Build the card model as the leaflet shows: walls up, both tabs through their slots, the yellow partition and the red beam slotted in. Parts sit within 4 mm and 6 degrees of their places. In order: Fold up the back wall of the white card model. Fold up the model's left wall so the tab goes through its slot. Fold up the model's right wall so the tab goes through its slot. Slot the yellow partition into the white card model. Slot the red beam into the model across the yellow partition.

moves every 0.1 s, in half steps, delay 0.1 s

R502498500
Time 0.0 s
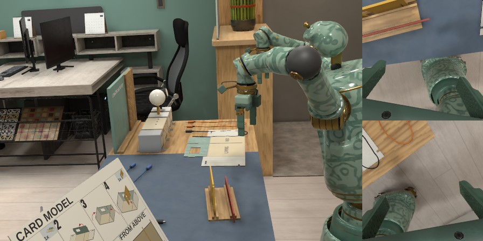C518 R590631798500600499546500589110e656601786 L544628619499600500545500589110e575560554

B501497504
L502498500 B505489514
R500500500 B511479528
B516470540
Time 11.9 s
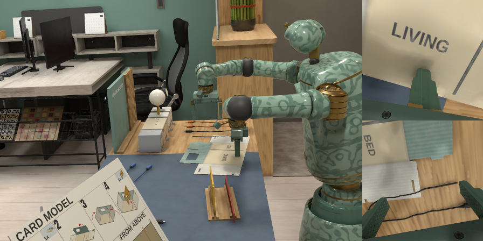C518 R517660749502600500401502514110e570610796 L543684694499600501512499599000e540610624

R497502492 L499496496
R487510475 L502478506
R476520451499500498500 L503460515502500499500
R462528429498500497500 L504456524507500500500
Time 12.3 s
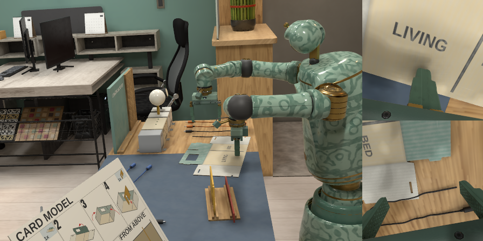C518 R515662745502600500401502514110e568611794 L543681693499600502512499599000e540609622

R455536414498500497500 L507462531516500499500
R451538410499500498500 L510474542525500497500
R455534414499500498500 L512484548531500495500e499536481
R466526434499500498500 L513486550534500496500
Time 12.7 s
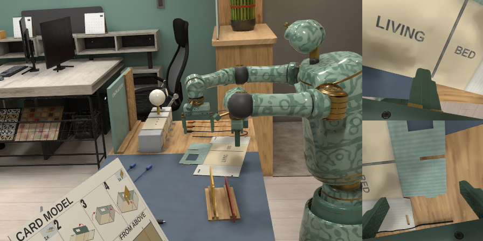C518 R505670727505600499401505514110e559615777 L545674701501599515512485598000e540607622

R476518456 L511486546534500496500
R490508478 L509486538527500496500
R498502494 L507492524518500497500
L505496511
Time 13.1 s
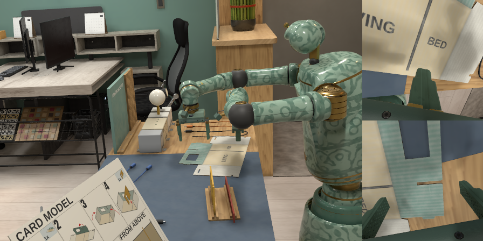C518 R501673718506600498401506514110e555617764 L547671710504593536511464593000e540615618

L502498503503500500500
hold
hold
R511504519500506500500 L507504507500508500500
R522508538500514500500 L515510514500514500500
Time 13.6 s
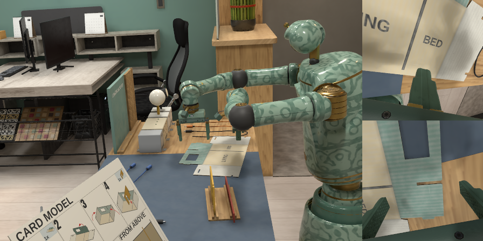C518 R501674719506600498401506514110e555617764 L547671711504592538511462592000e541616618

R525510546497516500500 L516512516498516501500
R522510538497514500500 L512512514498514501500
R515518521500508500500 L507522507500508500500
R506526505 L504534502
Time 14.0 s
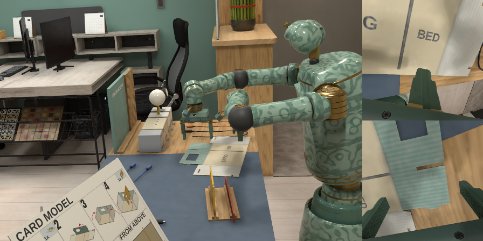C518 R505676727505600496403506524110e558620775 L549674714508593537521462590000e540619621

R503534498 L502538499
R503536498 L500534500
R504528499 L501524502
R506520498 L503516500
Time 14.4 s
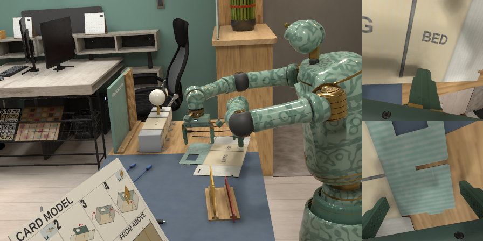C518 R506684728506600497403506525110e559625775 L550682714508593537522462590000e541625622

R508508497 L502512499
R510502498 L502510499
R510502498
R512500496
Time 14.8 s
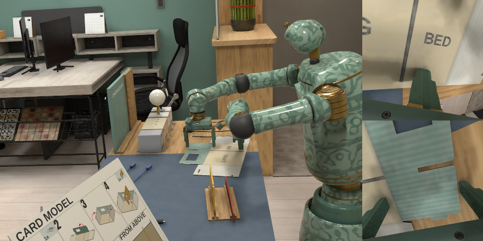C518 R508685727505600497403505525110e560625776 L550683714508592538522462590000e541625622

R510492498
R510482498
R510474498
R512470496
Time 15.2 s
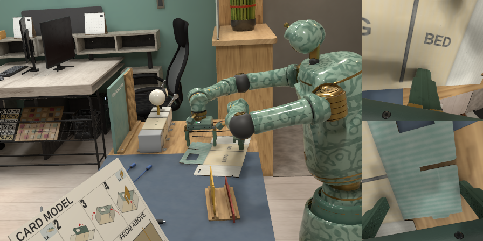C518 R509684727504600497403505525110e560625777 L550683714509592537522462590000e541625622

R515462494
R521458492 L497508500
R529454489
R536452489
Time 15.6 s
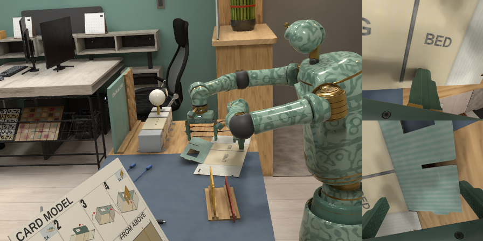C518 R510676727504600497403504526110e560621779 L550683714509592537522462590000e541625622

R544456486
R544464486
R524476493498500494500
R496490501
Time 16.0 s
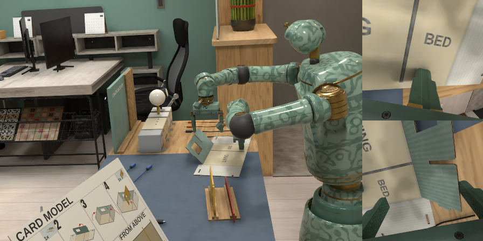C518 R517666725503600498403503526110e561616782 L550683714509592537522462590000e541626622

R467516509
R450542513
R452564512
R464572511
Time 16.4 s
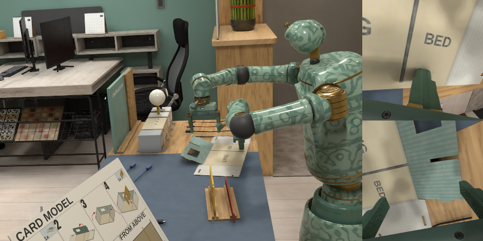C518 R512670726506600497404506526110e560617779 L550683714509592537522462590000e541626622

R480548507
R492516503
hold
hold
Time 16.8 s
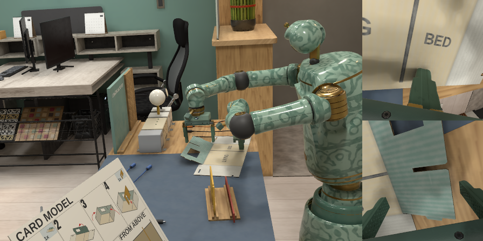C518 R507680728506600497404507526110e559622776 L550683714509592537522462590000e541626622

hold
hold
R497502500
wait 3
R512502496
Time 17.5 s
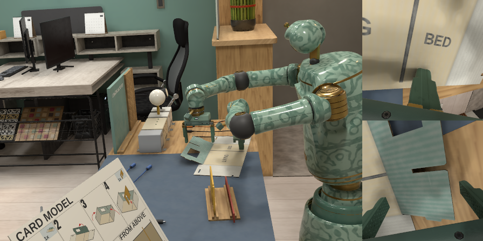C518 R507680728506600497404506526110e559622776 L550683714509592537522462590000e541626622

R524502496
R522492497
R515478497
R518464495
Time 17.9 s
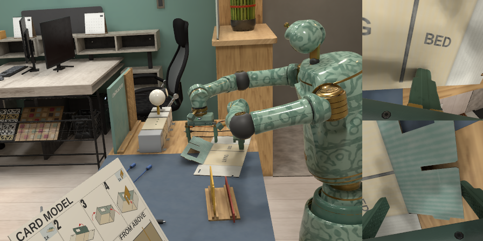C518 R510679727505600497404506526110e560622778 L550683714509592537522462590000e541626622

R527456493500500500471
R523460494
R517466496500500497460
R518476495500500497469
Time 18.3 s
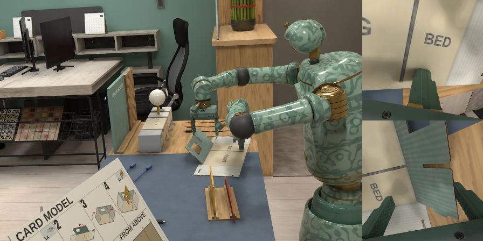C518 R514670726504600497404505526082e561618781 L550683714509592537522462590000e541626622

R518480495499500498460
R521488492500500503474
R523494494503500508488
R514496495502500506500
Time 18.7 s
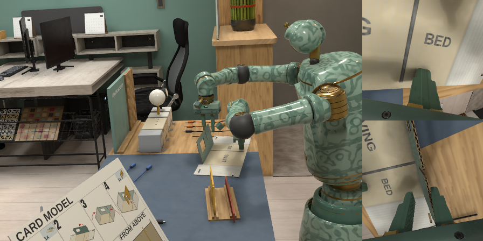C518 R518666725504600497404504526026e561616782 L550683714509592537522462590000e541626622

hold
R500500500500500500500
R500500500500500500484
hold
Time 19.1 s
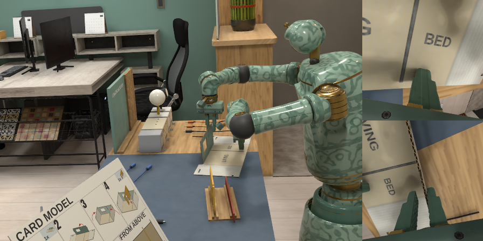C518 R520666724501600498403501526016e562616783 L550683714509592537522462590000e541626622

L496506498
R500498500500500500500 L496488491
L492470479500500503510
L488458465498500501508
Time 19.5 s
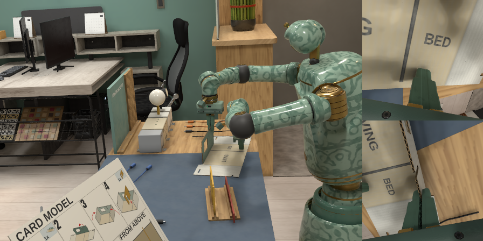C518 R520666724501600498403501526002e562615783 L550682713508592537522462590000e541625621

R500500497 L481460452496498501522
R493500483501494502500 L470476440491498501500
R485500469501486502500 L461492430488496501540
R484500463501484502500 L450502418487494502540
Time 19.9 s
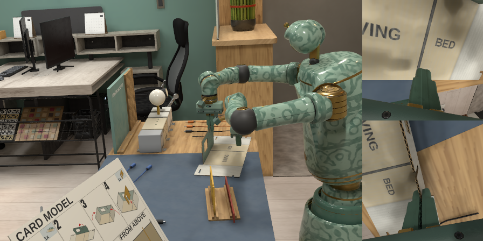C518 R519666723501600498403502524002e561615782 L545675704507594534522465591000e542618612

R487500468501486502500 L445504411485496503535
R492502481500492503500 L445504411482496503500
L444504410482494503520
R500502500 L444506410483494504500
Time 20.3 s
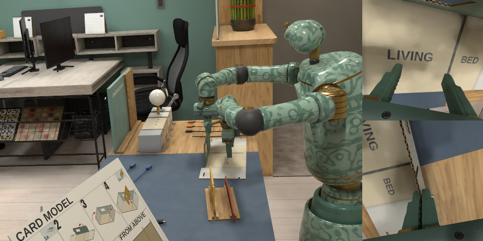C518 R516666716501600498401501515002e558614776 L532676682504597523518477596077e546614598

L444506410483494504519
L445504411483494504500
L448502415485494503508
L457502432488496504500
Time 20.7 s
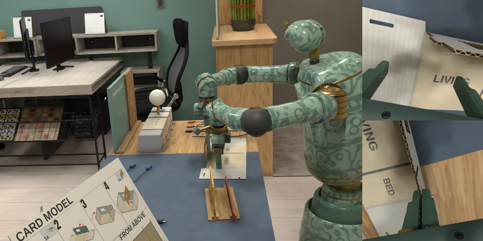C518 R516666716501600498401501515002e558615776 L520677663501599512514488598110e550612590

L471502455492498503500
L487500478496498501500
hold
hold
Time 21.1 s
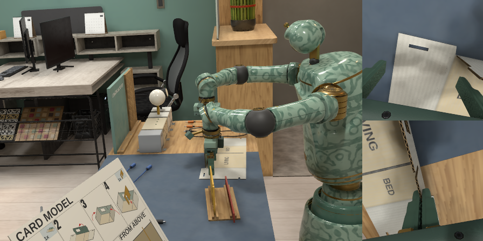C518 R516666716501600498401501515002e558615776 L515677654500600507512493599110e551612588

hold
hold
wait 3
R500502500 L506518501498500501500
R500504500500500503500 L510534500496500501500
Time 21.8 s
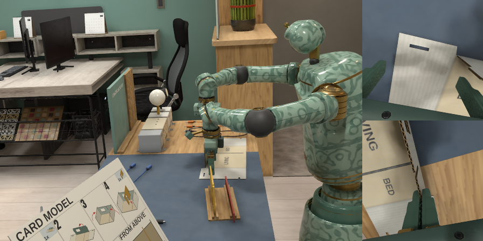C518 R516666716501600498401501515002e558614775 L515677654500600507512493599110e551612588

L508534501
L503522505
L500510507
L501502509
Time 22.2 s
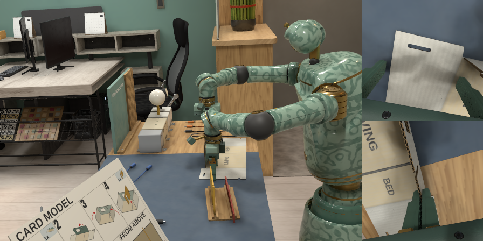C518 R516666716501600498401501514002e558615776 L516684655499600504512496599110e550615590

L504500512
L504498512
L502492510
L502482510
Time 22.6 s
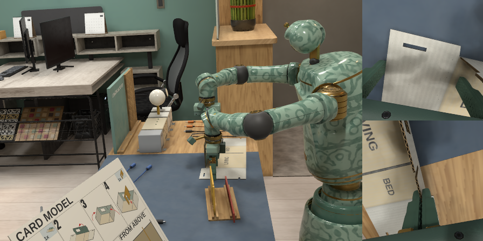C518 R516666716501600498401501514002e558615776 L517684656499600504512496599110e549615591

L502474513
L502468513
L503464518
R502504496 L505460521
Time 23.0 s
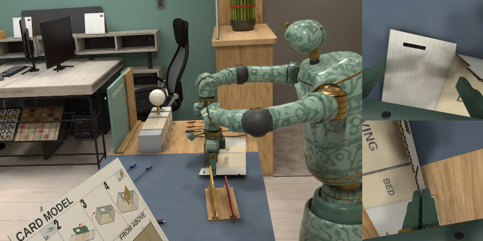C518 R516666717500600498401500514002e558615776 L517679657499600503512497599110e549612592

L505456528
R502504496500500500500 L506456533504502499500
L508460539
L508464543
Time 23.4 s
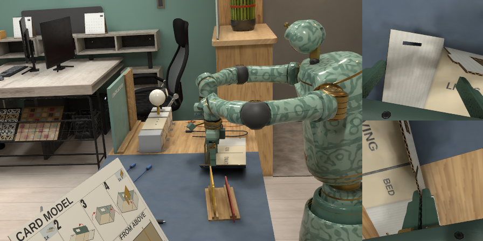C518 R516666717500600498401500514002e558615776 L517670661499600503512497599110e548607594

L510468549
L510474552
L510482552
L510490549
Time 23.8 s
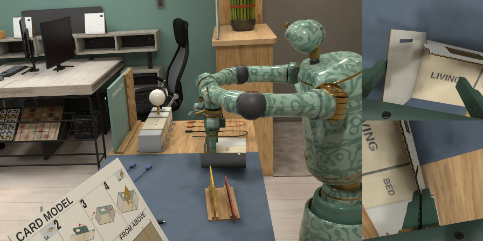C518 R516666717500600498401500514002e558615776 L519662669499600502512498599110e545601601

L509496545
L509502540
L509506533
L508508526
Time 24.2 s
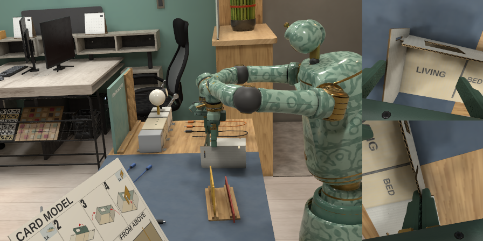C518 R516666717500600498401500514002e558615776 L520659679499600502513498599110e544599609

L507510517
L506508508
L505500504
L503492500
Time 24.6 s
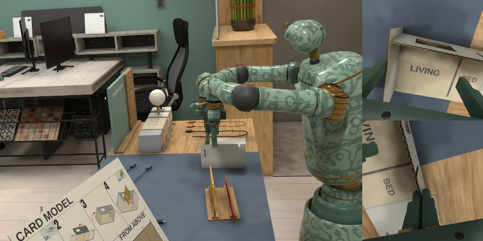C518 R516666717500600498401500514002e558615776 L520659682499600502513498599110e543598612

L500484493
L499480488
L499486491
L500494497500500500500
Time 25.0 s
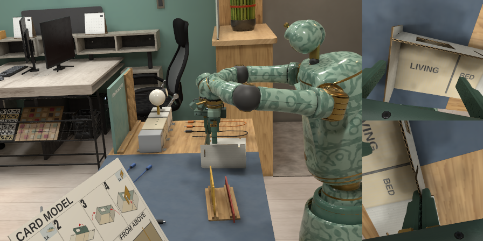C518 R516666716500600498401500514002e558615776 L521656681500600505513495599110e544597610

hold
hold
R502504499500500500520 L499502491498500501483
R502500499500500500524 L495502479497500500460
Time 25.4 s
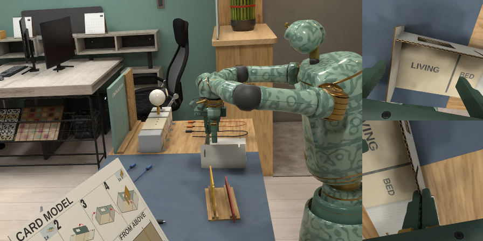C518 R516666716500600498401500514002e558615776 L521656680499600505513496599107e544597609

R502482499 L494502467497500500468
R503460500500500500508 L492502461497500502463
R506454505500490500500 L493504459495500503500
R508460511498476501510 L492506461494500502489
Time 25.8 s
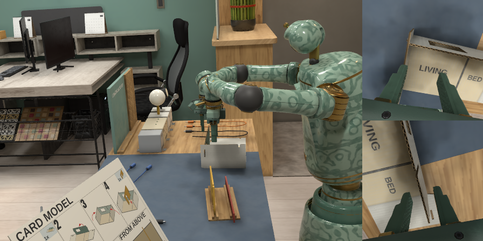C518 R516661716500600498401500513034e559610776 L519656673499600502513498599033e545597604

R512480521498460501500 L494512475
R517496527500446500512 L497520485
R521504534500434500500 L500532493
R524506537498426501513 L500536497
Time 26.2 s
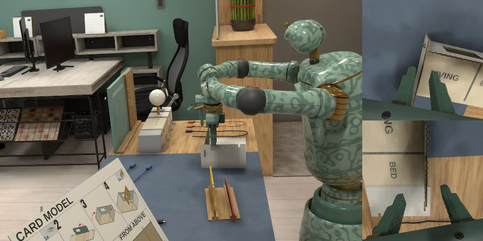C518 R518657720500600498401499485056e560608780 L518659668498600500513500599022e546599601

R526508540498422501500 L503522500
R526506540497420502512 L501506502500500500478
R526506538497420502500
R525508536498424501513
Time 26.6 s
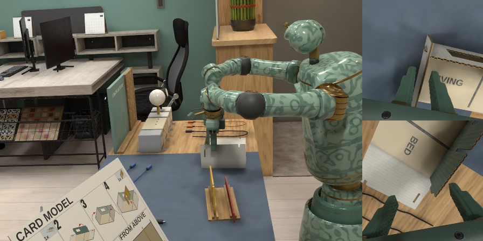C518 R524659729500600495425497434081e566607790 L518664668498600500513500599014e546601601

R521522534500432503500
R517540532500440503511 L502500499
R511562526498454501500 L502502499
R507576520500468500505 L500504500
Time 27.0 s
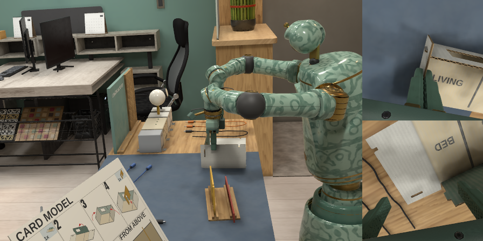C518 R528664736500600494469494405105e571607798 L518664668498600500513500599002e546602601

R504568512501480502500
R503546508501488502500
R501524504
hold
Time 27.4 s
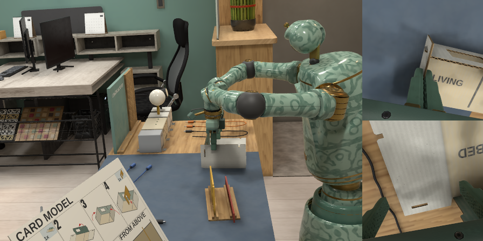C518 R529678740500600494486494401110e573614800 L518664668498600500513500599002e546602601

hold
hold
hold
R500516500499500498500
R499532498498502497500
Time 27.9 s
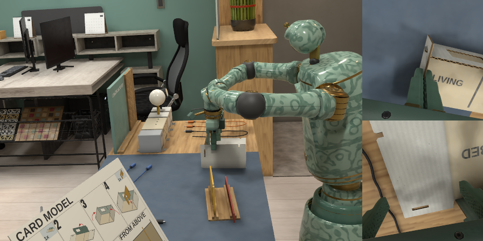C518 R529679740500600494486494401110e573615800 L518664668498600500513500599002e545602601

R499532498
R500520497
R500510493
R499502491
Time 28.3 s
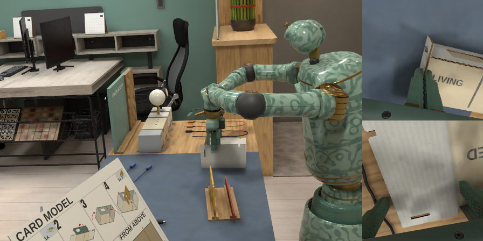C518 R529685739502600493485493401110e573618799 L518664668498600500513500599002e545602601

R498502487
R499500484
R498492487
R499484491
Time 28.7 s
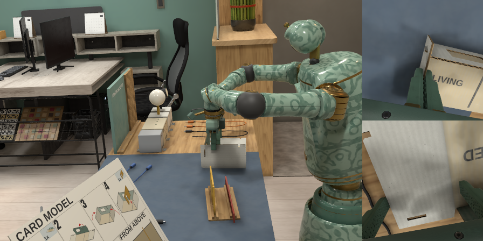C518 R529685738502600494485494401110e571618798 L518664668498600500513500599002e545602601

R499474488
R500468486
R500464483
R498460480 L503504505
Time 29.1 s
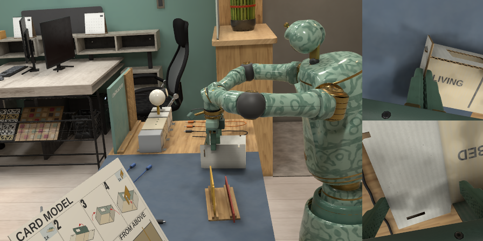C518 R529680737502600494485494401110e571616797 L517664667498600499513501599002e546602601

R498456472
R496456466
R495460462
R496462456
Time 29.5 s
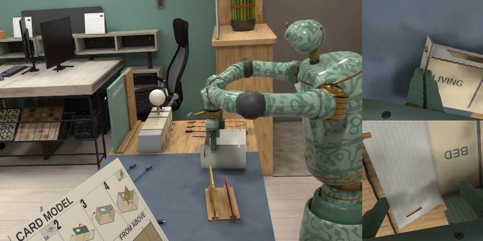C518 R528671733502600495485495401110e569611795 L517664667498600499513501599002e546602601

R494468450 L503504505500500500500
R493476449
R493482449
R493490451
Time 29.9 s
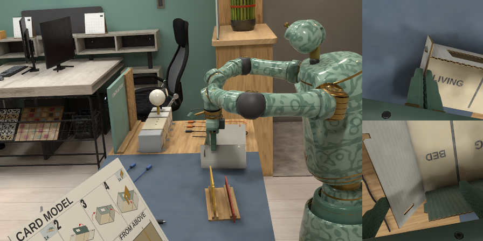C518 R527663724502600496485496401110e564606788 L517664667498600499513501599002e546601601

R493496456
R494502460
R496506466
R496508473
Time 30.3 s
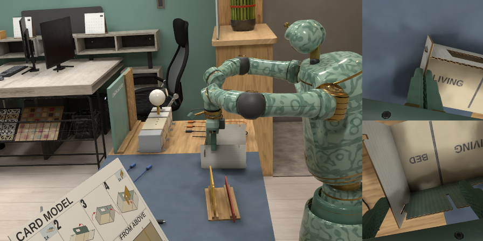C518 R525660715502600495485496401110e561605780 L518664667498600499513501599002e546601601

R496508483
R498508494
R500500497
R500492500
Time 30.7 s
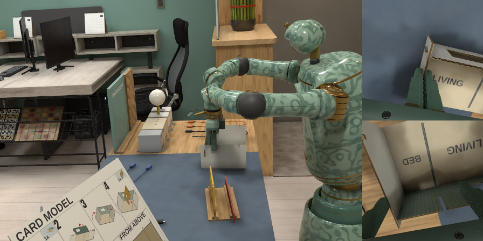C518 R525660712502600495485496401110e560604778 L518664667498600499513501599002e546601601

R500484507
R502480510
R503486508
hold
